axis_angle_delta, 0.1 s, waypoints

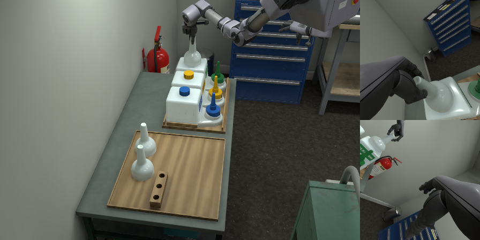R 309 -300 329, 56 -32 -77, 83 26 49, 96, tips 15 -12 123, 26 105 124, 5 106 125, -16 106 122, -40 102 103. L 651 102 313, 2 -1 -100, -77 64 -3, 23, tips 15 -28 124, 22 -68 126, 5 -65 125, -12 -43 56, -28 -40 51. Base. Camera -683 1323 1234, 59 -50 -63, -65 -76 -1

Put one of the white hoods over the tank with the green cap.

right position: 0.0 0.0 0.0; rotation: 0.37 -0.56 -0.75 0.8; thumb: 0.0 0.0 0.0; index: 0.0 0.0 0.0; ring: 0.0 0.0 0.0
left position: 0.0 0.1 -0.7; rotation: -0.23 -0.94 0.27 0.1; gripper: 0.8; thumb: 0.1 -1.5 -0.4; index: -0.1 0.9 -0.2; middle: 0.0 0.7 -0.3; ring: 0.0 0.2 0.1; little: 0.0 0.0 0.0
base: 0.0 0.0 0.0
